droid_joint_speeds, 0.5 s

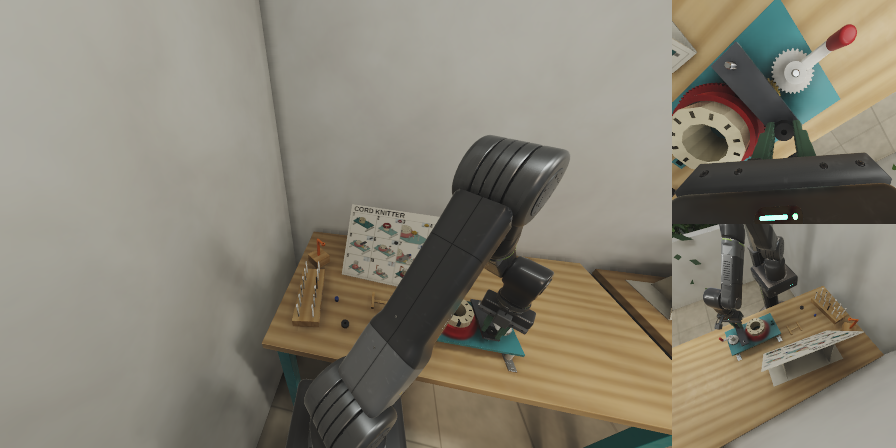R joints 48 43 91 0 46 -10, 332 -407 926, 0 0 -100, -62 -79 0, 25. Torso joints 502. Base. Camera -81 6 1562, 82 8 -57, 10 -100 0

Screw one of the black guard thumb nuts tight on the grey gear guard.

[-0.01, 0.00, 0.01, 0.00, -0.01, 2.12, 1.00, 0.000, 0.000, 0.000, 0.000]
